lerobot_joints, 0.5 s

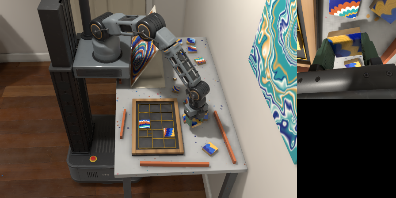R joints 40 61 72 0 47 -157, 492 -363 882, 1 0 -100, 89 46 0, 50. Torso joints 587. Base. Camera 262 -1329 2007, 1 70 -71, 100 0 1
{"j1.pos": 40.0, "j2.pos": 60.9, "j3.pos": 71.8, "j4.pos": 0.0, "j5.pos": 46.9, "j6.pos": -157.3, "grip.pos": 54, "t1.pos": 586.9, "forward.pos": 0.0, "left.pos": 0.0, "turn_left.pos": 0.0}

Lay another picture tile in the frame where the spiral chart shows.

{"j1.pos": 43.6, "j2.pos": 46.2, "j3.pos": 104.5, "j4.pos": -0.2, "j5.pos": 29.7, "j6.pos": -137.9, "grip.pos": 47, "t1.pos": 586.9, "forward.pos": 0.1, "left.pos": 0.0, "turn_left.pos": 0.0}
